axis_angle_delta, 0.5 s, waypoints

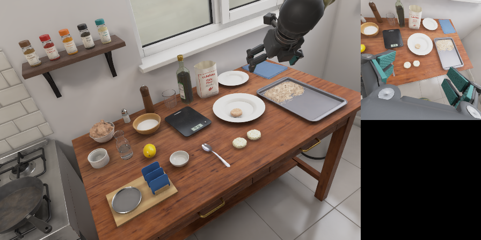R 667 -164 1291, 41 -49 -77, -77 -64 0, 112. Base. Camera 442 532 1632, 54 -59 -60, -80 -58 -16

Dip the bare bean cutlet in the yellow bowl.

position: 0.0 0.0 0.1
base: 3.3 0.0 0.9
